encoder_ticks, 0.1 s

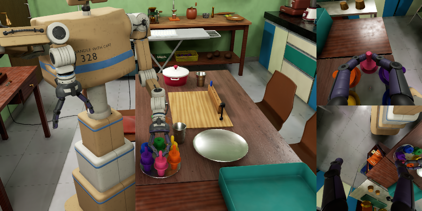R joints 116 43 -101 129 -84 19 85, 309 -270 361, 0 0 -100, 0 100 0, 126, tips 0 -74 146, 0 74 147. L joints 9 1 -26 83 -19 -38 96, 463 19 120, 59 -51 -63, -65 -76 0, 9, tips 0 12 146, 0 -13 146. Torso joints 615. Base. Camera 1178 -628 882, -65 59 -48, 68 74 -2
3371,2540,899,3513,1095,2265,3013,126,0,-74,146,0,74,147,2150,2057,1753,2996,1837,1612,3140,9,0,12,146,0,-13,146,615,0,0,2048

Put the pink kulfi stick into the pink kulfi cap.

3371,2540,899,3512,1095,2265,3012,126,0,-74,146,0,74,147,2151,2057,1753,2995,1837,1612,3140,8,0,14,146,0,-13,146,615,0,0,2048
